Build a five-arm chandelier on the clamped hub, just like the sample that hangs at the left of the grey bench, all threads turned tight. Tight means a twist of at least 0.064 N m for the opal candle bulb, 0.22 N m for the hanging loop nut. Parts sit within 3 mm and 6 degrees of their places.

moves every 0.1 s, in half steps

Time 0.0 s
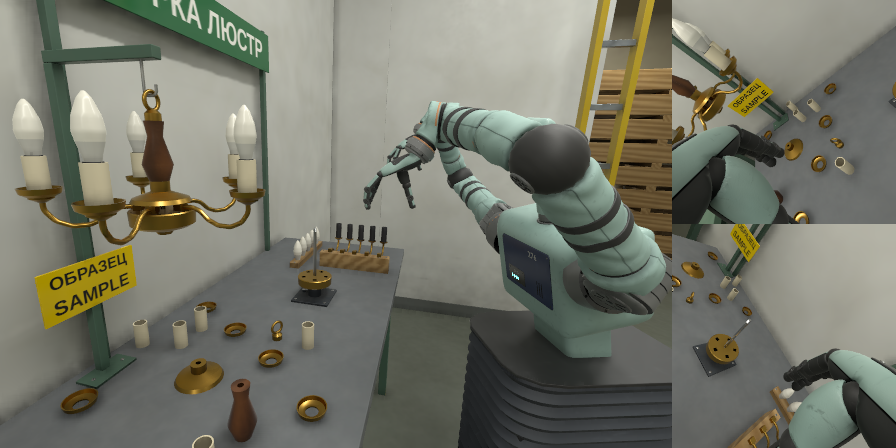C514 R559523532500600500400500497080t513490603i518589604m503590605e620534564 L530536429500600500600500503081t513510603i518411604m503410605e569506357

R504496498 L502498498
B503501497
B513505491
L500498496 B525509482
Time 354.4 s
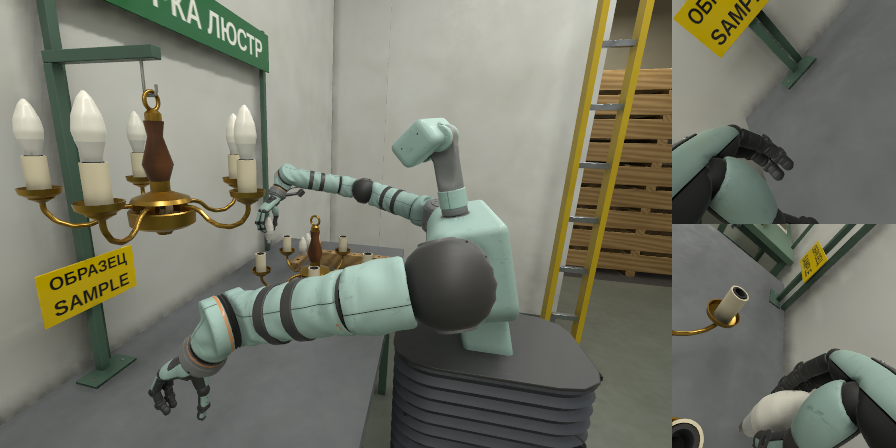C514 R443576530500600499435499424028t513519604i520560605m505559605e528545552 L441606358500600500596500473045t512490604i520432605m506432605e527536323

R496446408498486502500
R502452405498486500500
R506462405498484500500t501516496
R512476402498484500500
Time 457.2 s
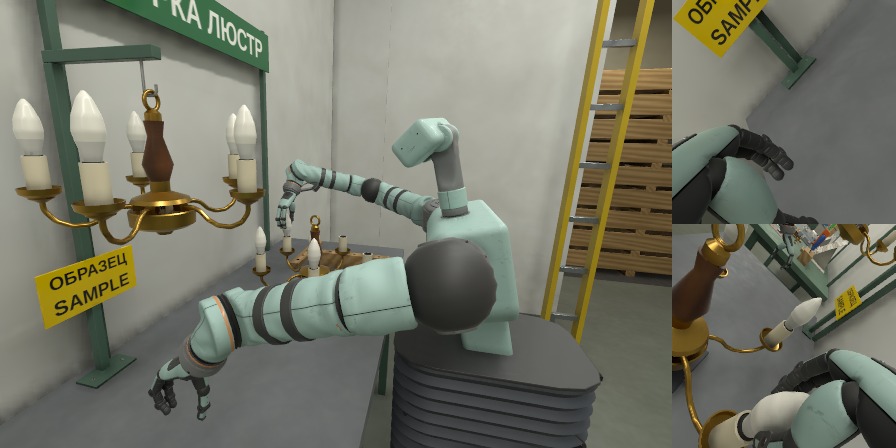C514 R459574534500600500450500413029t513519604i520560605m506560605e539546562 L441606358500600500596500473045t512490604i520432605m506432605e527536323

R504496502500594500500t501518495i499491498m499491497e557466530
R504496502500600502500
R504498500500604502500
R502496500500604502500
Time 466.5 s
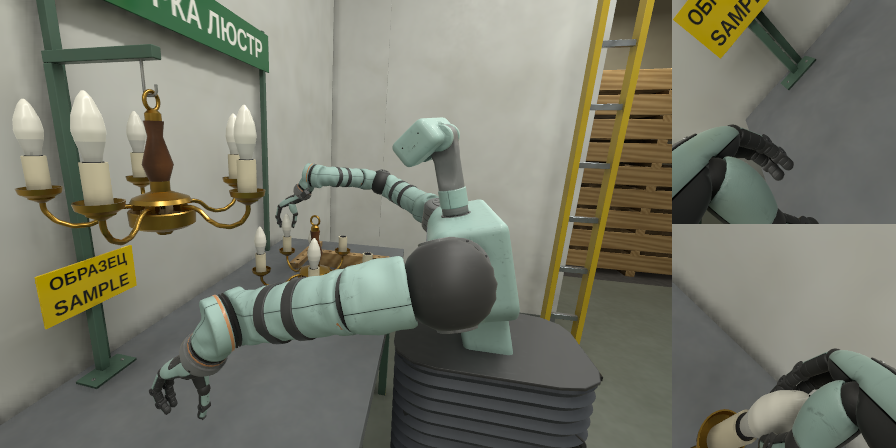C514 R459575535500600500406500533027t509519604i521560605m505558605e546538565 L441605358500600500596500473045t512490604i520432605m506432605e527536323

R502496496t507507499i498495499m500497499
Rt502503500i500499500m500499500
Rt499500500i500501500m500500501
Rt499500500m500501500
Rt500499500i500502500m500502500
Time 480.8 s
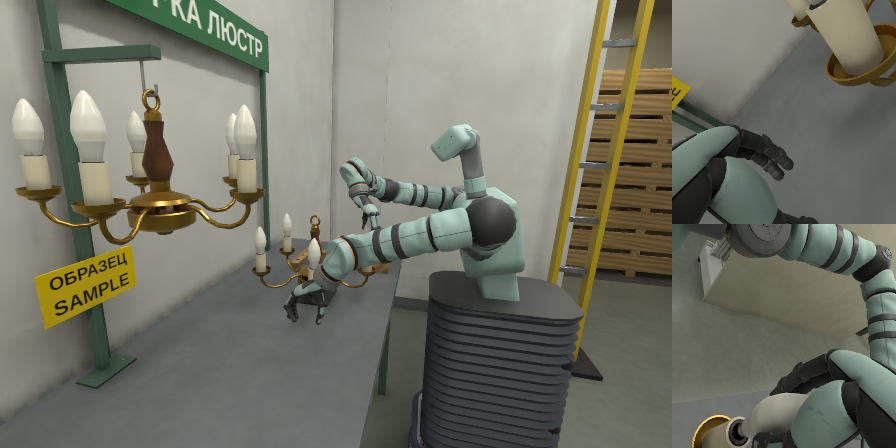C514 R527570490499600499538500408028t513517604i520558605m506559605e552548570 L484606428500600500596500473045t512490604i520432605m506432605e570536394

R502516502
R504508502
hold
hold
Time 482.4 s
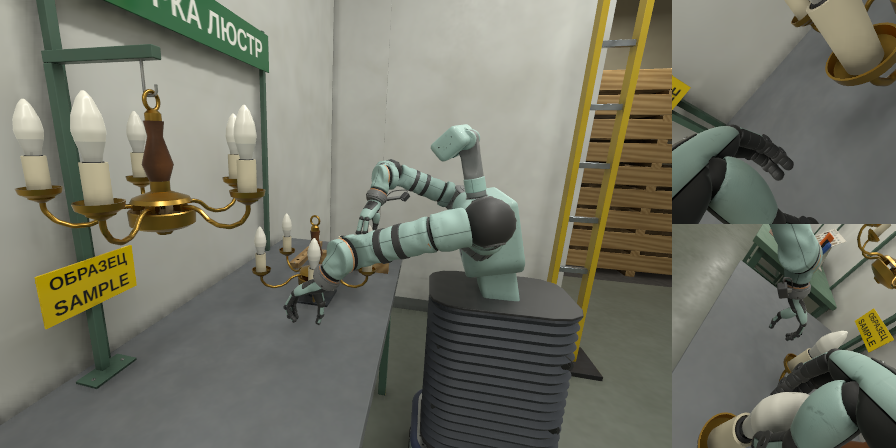C514 R526573490501600500428501431028t514518604i519558605m505559605e558527579 L484606428500600500596500473045t512490604i520432605m506432605e570536394

R504494502500598500500
R502494502500596502500t501513497i499491498m500494499
R502494502500596502500t500505499i500497499m500498499
R502494502500590502500t500499500i500501500m500501500
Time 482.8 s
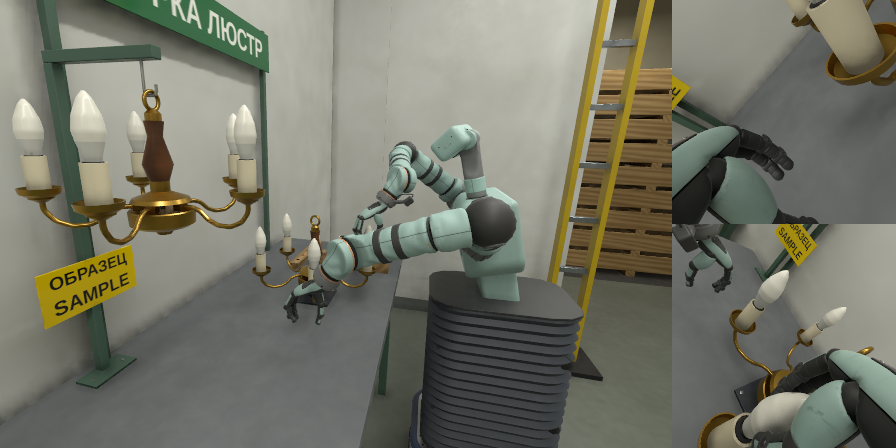C514 R526573490501600499400501497029t513517604i520559605m505559605e567510562 L484606428500600500596500473045t512490604i520432605m506432605e570536394

R504494502502558502500i500502500
R504494502502514500500t501499500i500502500m500502500
R502496502500458500500t501498500i500502500m500502500
R502498504500416500500t500496500i500505500m500505500
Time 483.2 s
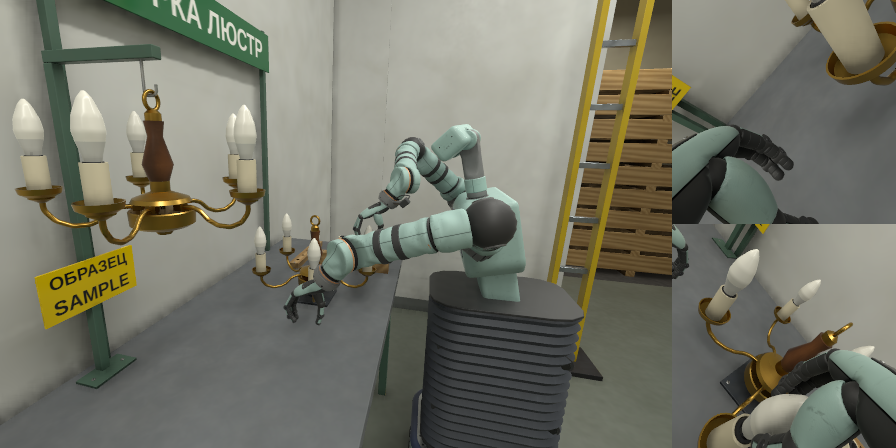C514 R526573489500600500400500508033t514515604i520561605m505561605e569509558 L484606428500600501596500473045t512490604i520432605m506432605e569536394

R502498504500398500500
R504498502500394500500
R502498502500394500500
R502498500498394498500
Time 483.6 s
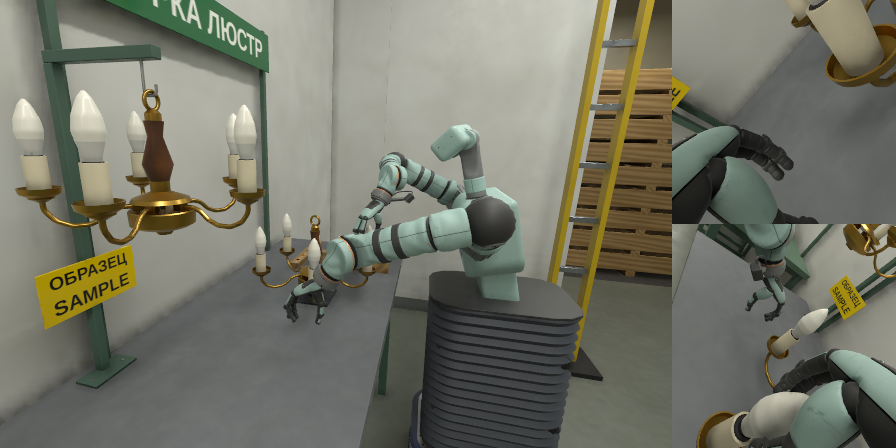C514 R526573490500600501423501436041t513512604i520566605m505566605e558525578 L484606428500600500596500473045t512490604i520432605m506432605e570536394

R502498502498394498500
R502498502498394500500
R502498502498394500500
R502498500500394498500t499504500i500497500m500497500
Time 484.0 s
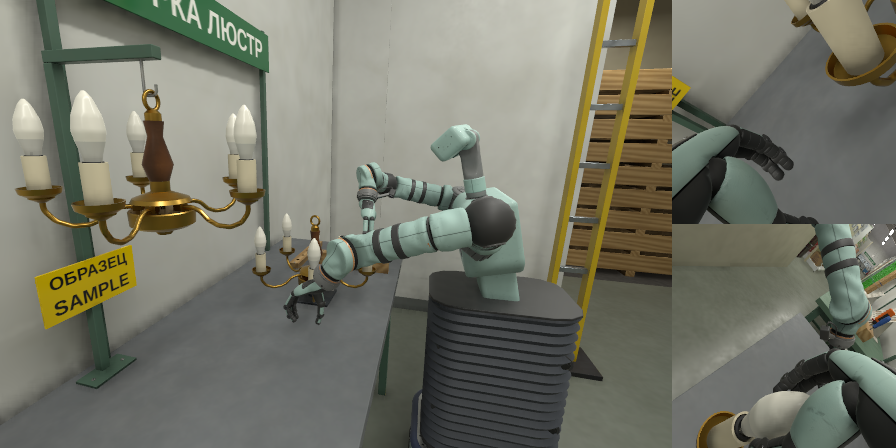C514 R526573490500600501492501400041t513512604i520566605m505566605e552544579 L484606428500600500596500473045t512490604i520432605m506432605e570536394

R502498500500396498500t499506500i500495500m500495500
R504498500498402500500i500495500
R506498501498438500500t500504500i500495500m500495500
R504496502500486500500t500504500i500500499
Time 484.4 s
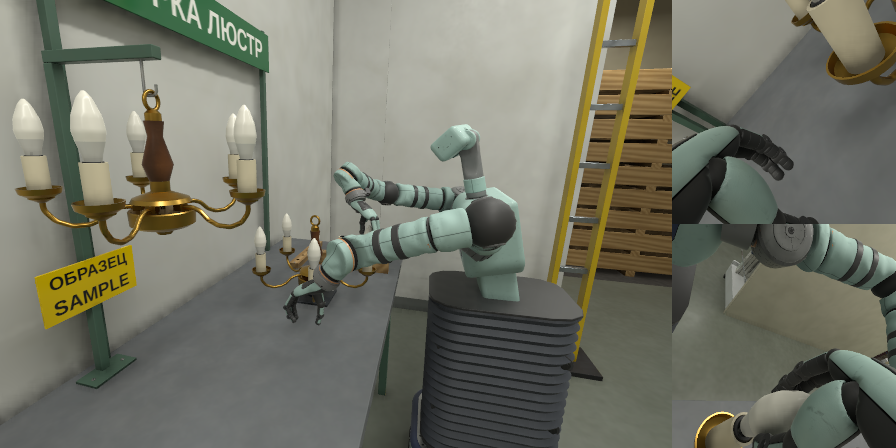C514 R526573489500600499555499416031t512517604i520561606m505561605e552549564 L484606428500600500596500473045t512490604i520432605m506432605e570536394

R502496504502542500500t501506499i500497499m500498499
R502498504502584500500t501513497i499494498m500496498
R504496504500602500500t502518495i499490498m500493497
R504496502498606500500
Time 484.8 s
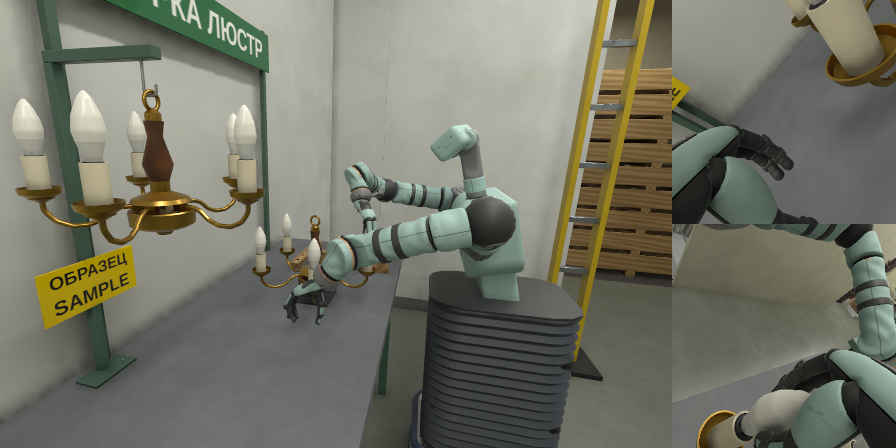C514 R526573490500600501507501400028t512519604i520561605m505560604e552546576 L484606428500600500596500473045t512490604i520432605m506432605e570536394

R504496500498606500500t502517496i499489498m500492498
R506496499498606500500
R506496499498604500500
R504496500498604500500t504518495i499491498
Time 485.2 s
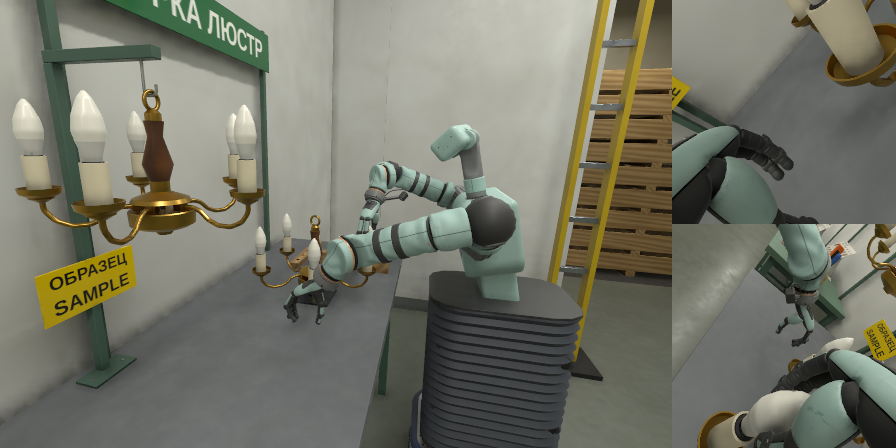C514 R526573490501600500433501426028t511519604i520560605m505559605e557528580 L484606428500600500596500473045t512490604i520432605m506432605e570536394

R504496500500604502500e547402427
R504494500500604502500t503514497i499493499m500495498
R502494500500606502500t501505500i500498500m500498500
R502494500500600502500t499499500i500501500m500501500
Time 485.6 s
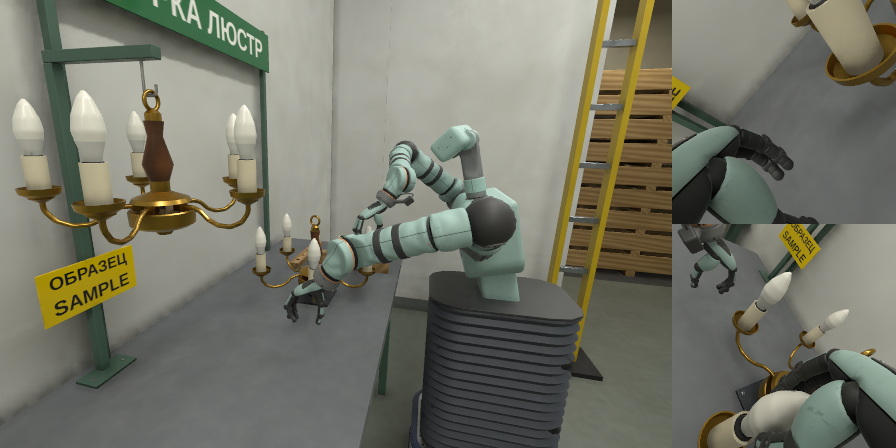C514 R526573490501600499400501495029t511518604i520560605m505559605e568510562 L484605428500600500596500473045t512490604i520432605m506432605e570536394

R502494500502562502500t500499500e525488433
R502496500502514502500t500499500i500502500m500502500
R502498502500460500500t501498500i500503500m500502500e467528546
R502498504500416500500t501496500i500504500m500505500
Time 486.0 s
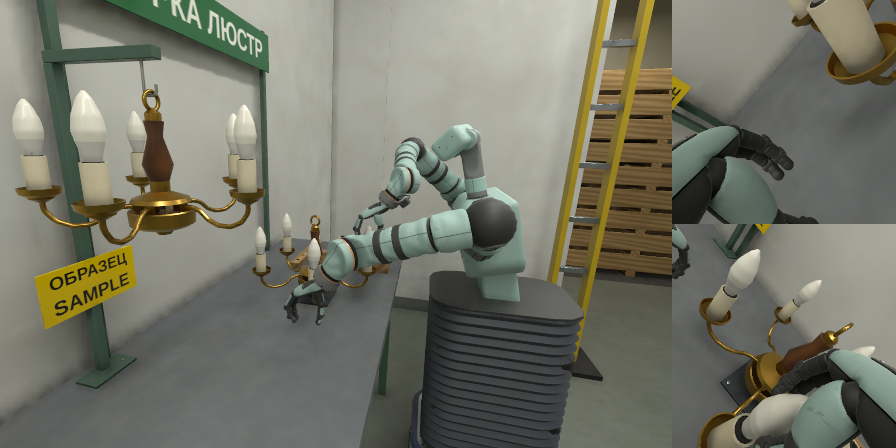C514 R526573489501600500400501508033t510516604i521562605m505562605e569510559 L484606428500600501596500473045t512490604i520432605m506432605e569536394

R502498504500398500500t501496500m500505500
R502498502500396500500t501497500
R502496502498396500500t501499500i500501500m500501500
R502496502498394500500t501500500
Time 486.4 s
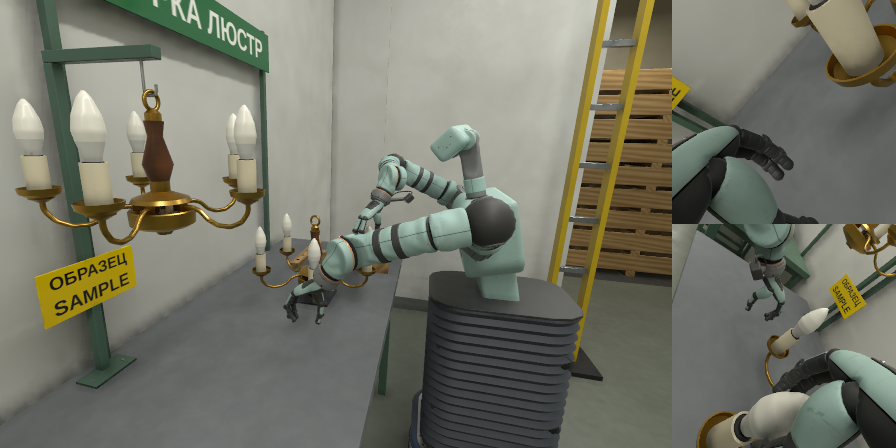C514 R526573490500600501423501436041t512512604i520565605m505566605e558526578 L484605428500600500596500473045t512490604i520432605m506432605e570536394

R502498502498394500500t501500500
R502498502498394500500
R502498502500394500500
R502498500500394498500t500503500i499497500m500497500
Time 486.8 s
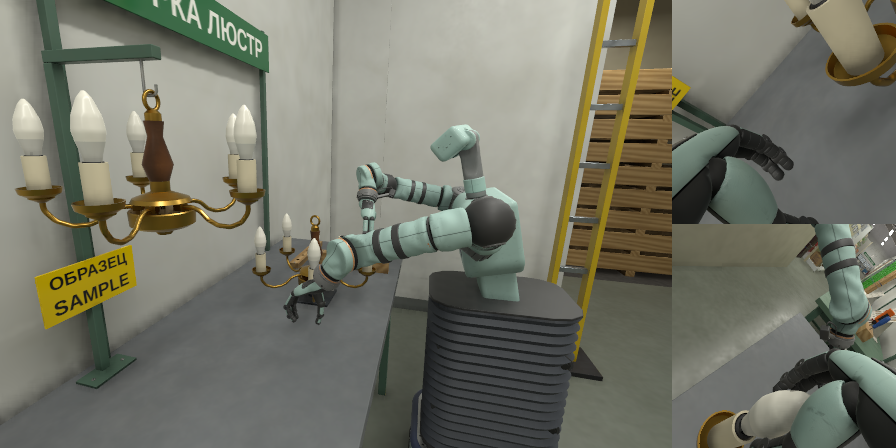C514 R526573490500600501492501400041t512513604i520566605m505566605e552545579 L484606428500600500596500473045t512490604i520432605m506432605e570536394

R502498500500396498500t500505500i500495500m500495500
R504498500500402500500t500505500i500495500
R506498499498438500500t500505500i500500501m500495500
Rt500504500i500501500m500496500
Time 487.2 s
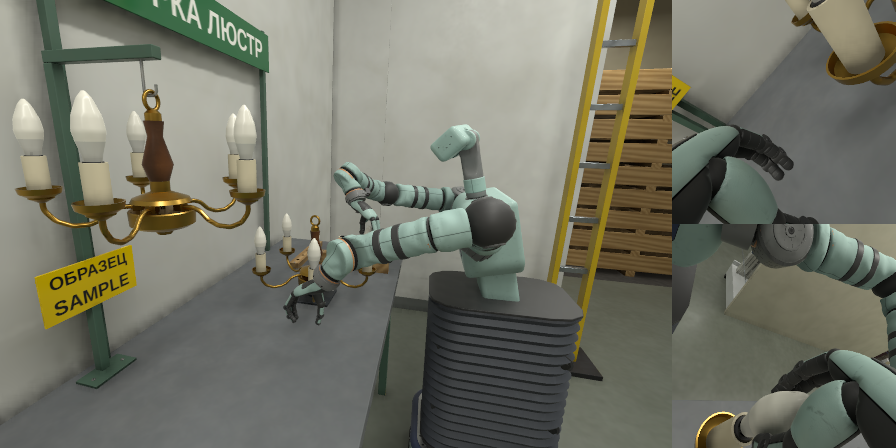C514 R526573489500600499555499417032t513517605i520562605m505561605e552549564 L484606428500600500596500473045t512490604i520432605m506432605e570536394

Rt500504499i499498499m500499499
Rt501511498i499494499m500496499
R502498502502508500500t502516496i499491498m500493497
R502496502502544500500t501512497i500494499m500494498
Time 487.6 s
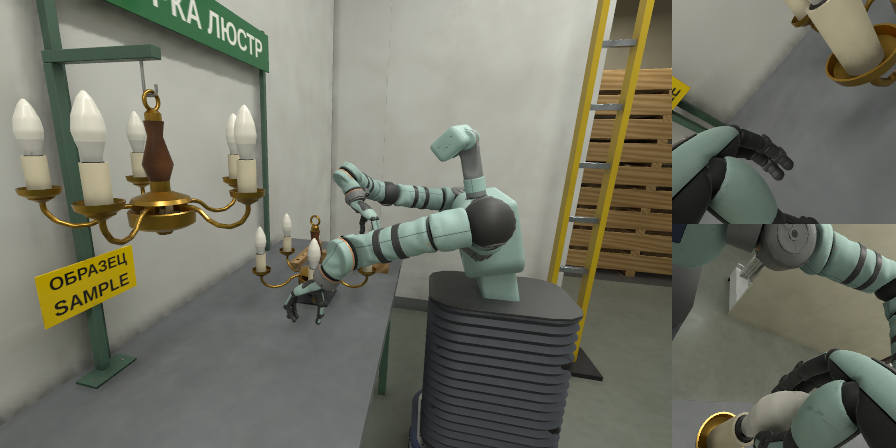C514 R526573490500600500554500416029t512519604i520561605m505560605e552549564 L484606428500600500596500473045t512490604i520432605m506432605e570536394

R504496502502584500500t501512497i499493499m500493498
R504496504500602500500t501513497i499493499
R504496504498604502500t501515496i499492498m500492498
R504496502498604502500t502517496i499491498m500491498
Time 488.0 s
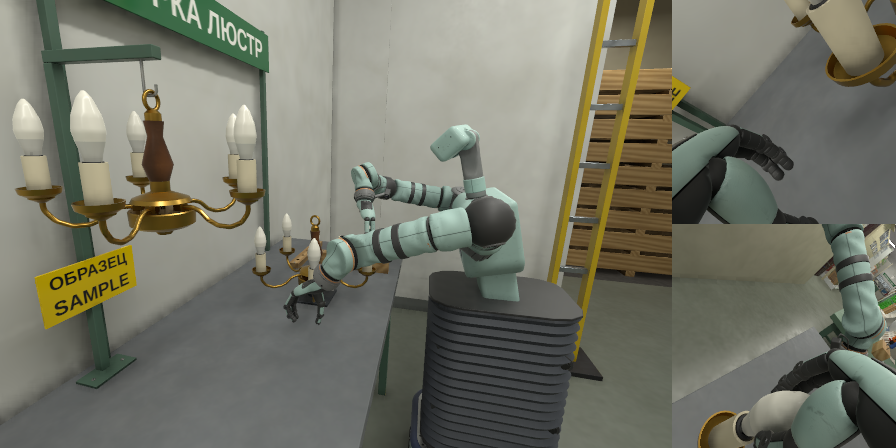C514 R526573490500600501487501401028t512519604i520561605m505560605e552544579 L484605428500600500596500473045t512490604i520432605m506432605e570536394

R504496502498604500500t502518495i499490498m500491497
R504496502498604500500
R502496500498606500500
R502496500500606500500
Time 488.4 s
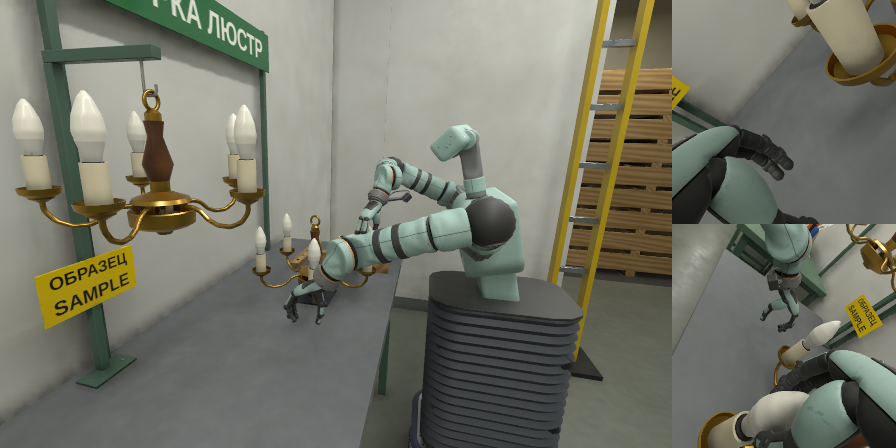C514 R526573490501600500420501440028t512519604i521560605m505559605e559524577 L484606428500600500596500473045t512490604i520432605m506432605e570536394

R504496500500606502500t502514497i499494499m500494498
R502496500500606502500t501505499i500498499m500498499
R502494502500598502500t500499500i500501500m500501500
R502494502502562504500t500499500i500502500m500501500
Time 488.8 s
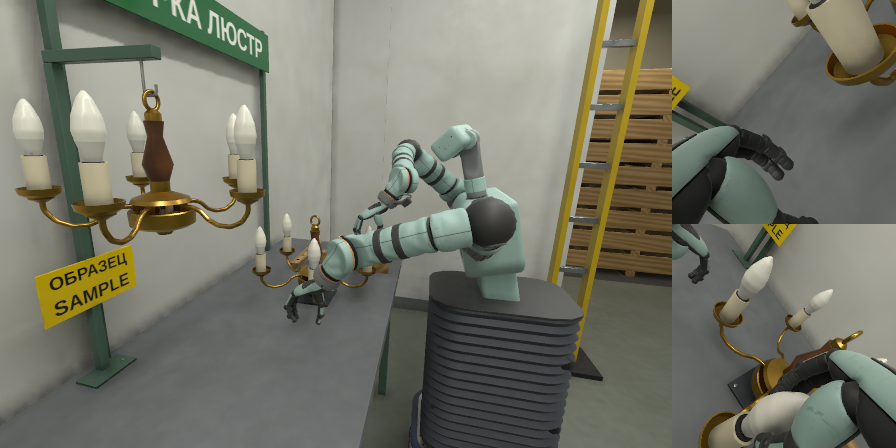C514 R526573490501600499401501513030t512518604i521561605m505560605e569509557 L484606428500600500596500473045t512490604i520432605m506432605e570536394

R502496500502516502500t500499500i500502500m500502500
R502496502500460500500t501498500i500503500m500502500
R502496504500416500500t501496500i500504500m500504500
R503498506500398500500m500504500
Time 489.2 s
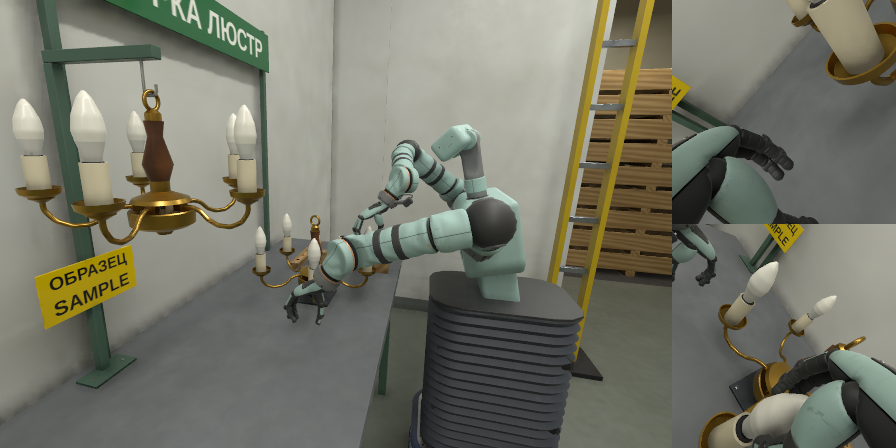C514 R526573489501600500400501490035t512515604i521564605m505563605e566512564 L484606428500600501596500473045t512490604i520432605m506432605e569536394

R502498504500394500500i499502500
R502496500498394500500
R502496500498396500500
R500498502498396500500
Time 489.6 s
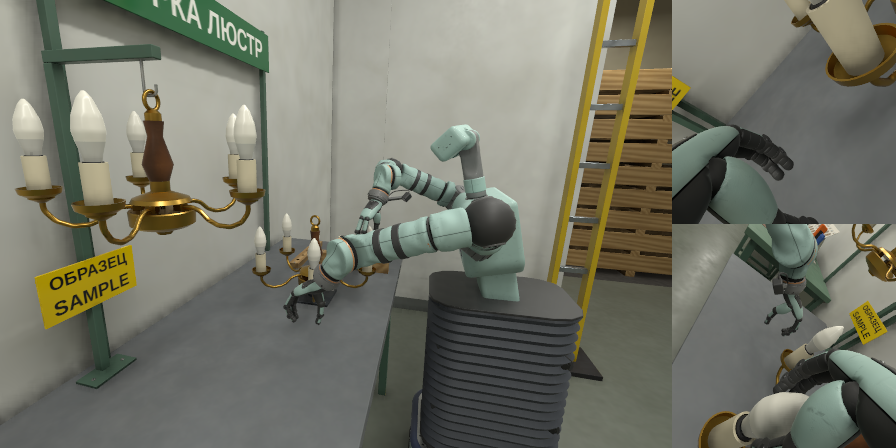C514 R526573490500600501437501422040t512513604i520566605m505566605e556531580 L484606428500600500596500473045t512490604i520432605m506432605e570536394

R500498502498394500500
R500498502500394500500
R502498502500396500500t501503500i500497500m500498500
R504498500500396498500t501506500i500495500m500496500
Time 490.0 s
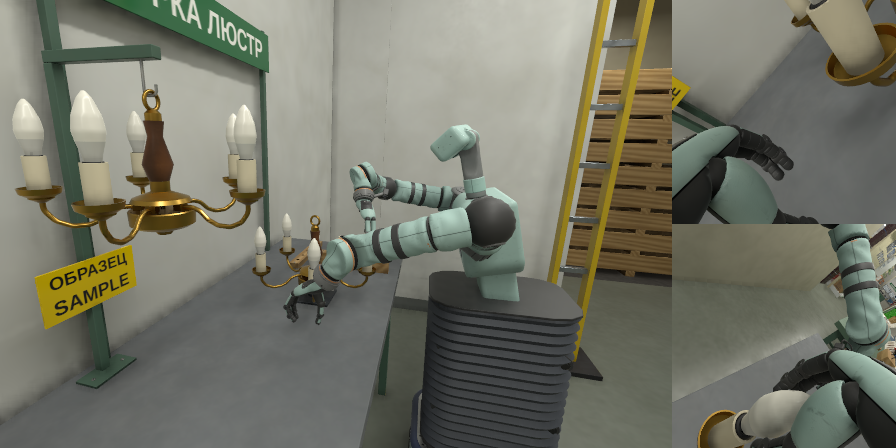C514 R526573490500600501512501401040t512513604i520565605m505566605e552547576 L484606428500600500596500473045t512490604i520432605m506432605e570536394

R504498500500402498500m500496500
R504498500498438500500t500504500i500496500m500496500
R504498502500486500500t500503500i500501500m500496500
R505498506502542500500i500499500m500499500
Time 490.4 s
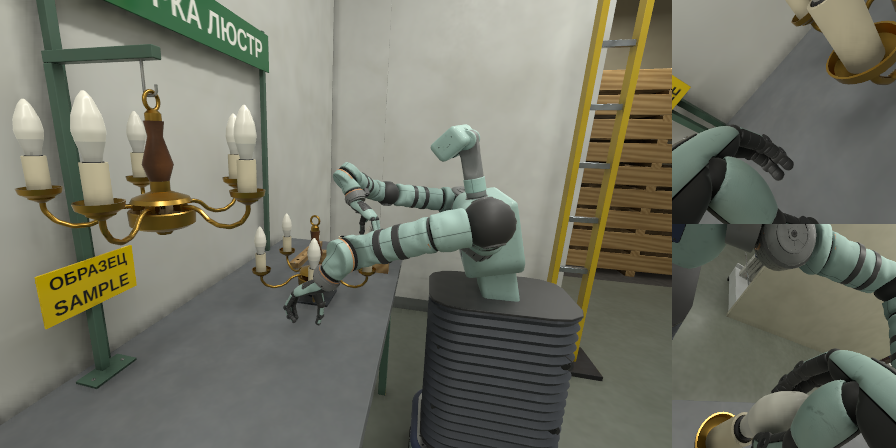C514 R526573489500600500554500416031t513517604i520562605m505561605e552549564 L484606428500600500596500473045t512490604i520432605m506432605e570536394

R502498504502584500500t500510498i499496499m500497499
R502496504500602500500t502516496i499491499m500494498
R504496502498606500500t502517495i499491498m500492497
R504496500498604502500t502517495i499489498m500490497
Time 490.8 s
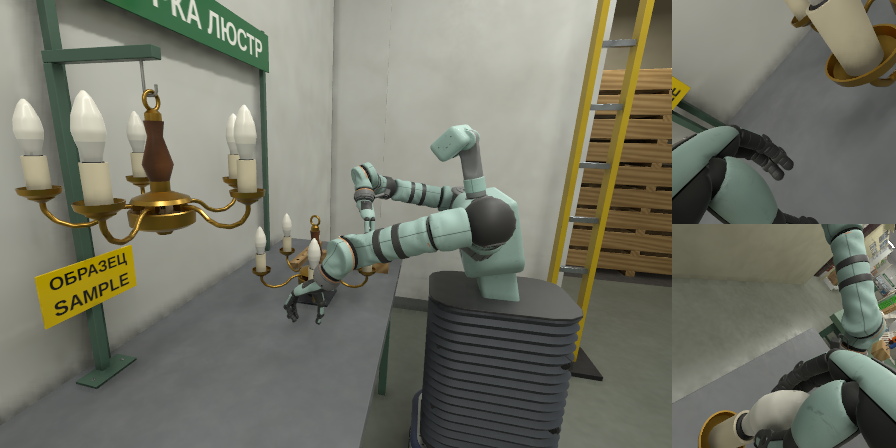C514 R526573490500600501487501401028t513520604i520561605m505561605e553544579 L484605428500600500596500473045t512490604i520432605m506432605e570536394

R504496500500604500500
R504496500498606500500t502518495
R504496500498604502500m499492498
R504496502500604500500
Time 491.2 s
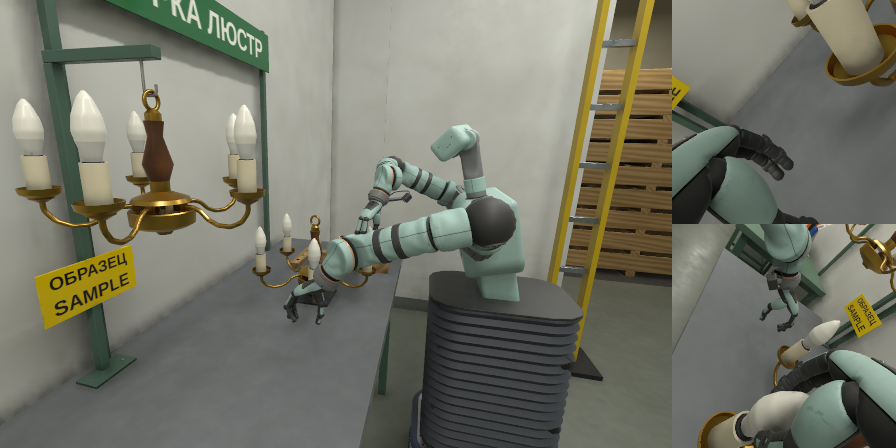C514 R526573490501600500420501440028t512519604i520560605m505560604e559523577 L484606428500600500596500473045t512490604i520432605m506432605e570536394

R502496502500598500500
R502496500500562502500e509488451
Re469554493
R500496502500504502500e453590509
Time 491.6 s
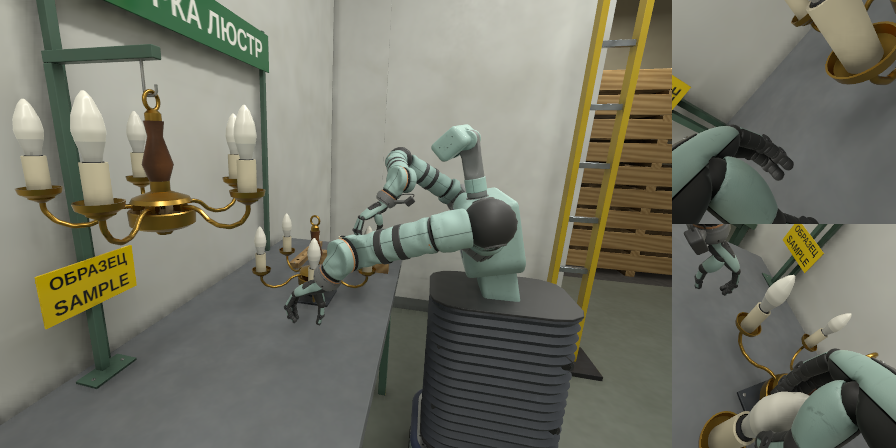C514 R526573490501600500402501482028t512519604i520560605m505560605e561520568 L484606428500600501596500473045t512490604i520432605m506432605e569536394

Re456598505 Le496504500
R502498502e463604494
Re471606489
R502498502500520500500t501511498i499495499m500496499e487564473
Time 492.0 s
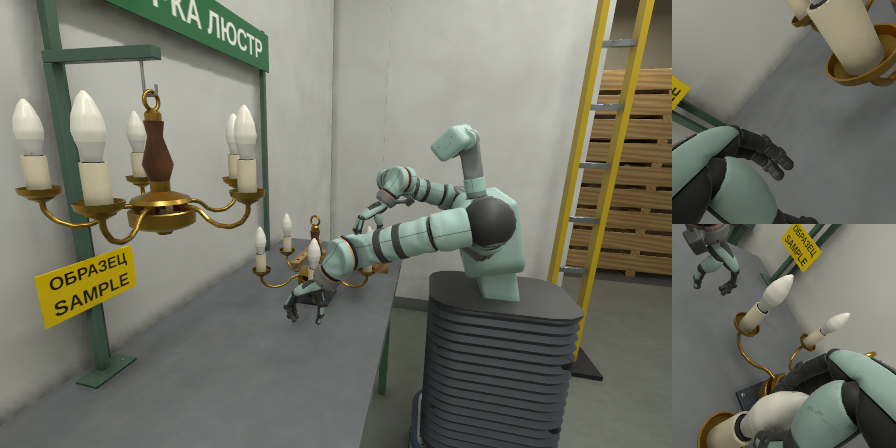C514 R526573490500600500401500483028t513519604i520560605m505559605e553541568 L484605428500600500596500473045t512490604i520432605m506432605e570536394

R502498502500562500500t500501500i500499500m500499500
R502496500502572500500t500499500i500501500m500501500e522442441
R502496502502542502500t500499500i500502500m500502500
R502498502500492500500t500499500i500503500m500503500
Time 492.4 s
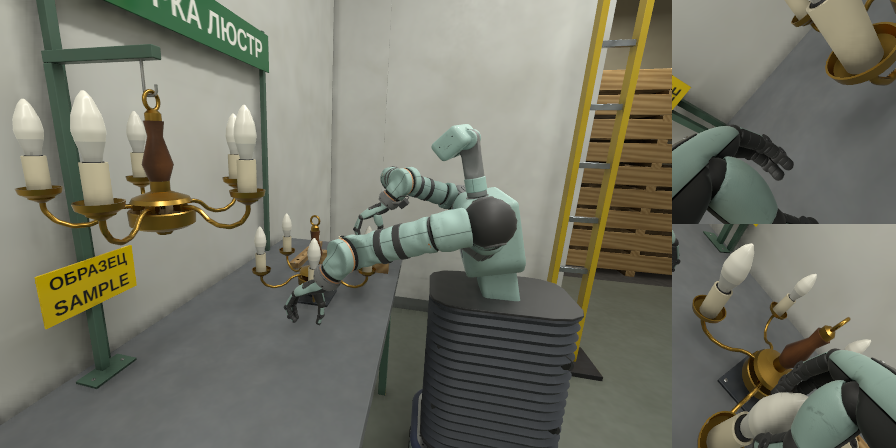C514 R526573489500600500402500522031t512517604i520561605m505561605e556534559 L484606428500600501596500473045t512490604i520432605m506432605e570536394

R502498504500440500500t500498500i500503500m500503500
R502498504500406500500t501495500i500504500m500504500
R502496504498396500500t500496500
R502496502498394500500m501502500e491572551
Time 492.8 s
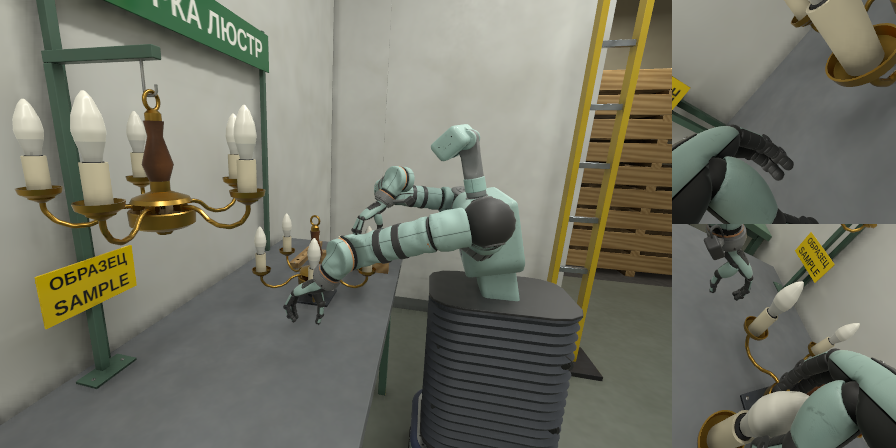C514 R526573490501600500407501464039t513513604i520565605m505565605e551552570 L483606428500600500596500473045t512490604i520432605m506432605e570536394

R502498500500394500500t500499500m501501500e497534549
R502496500500394500500e499532528
R502496502498394500500m500501500
R502496502498394500500
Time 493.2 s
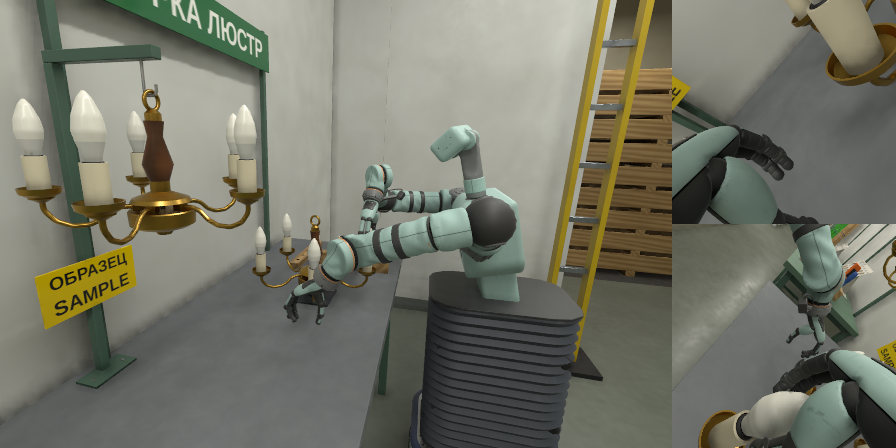C514 R526573490500600501462501408041t512512604i520566605m506566605e551560575 L484605428500600500596500473045t512490604i520432605m506432605e570536394

R500496502498396500500
R502498502498396500500t500505500i500495500m500495500
R504498502500396500500
R504496500500416500500t500505500i500495500
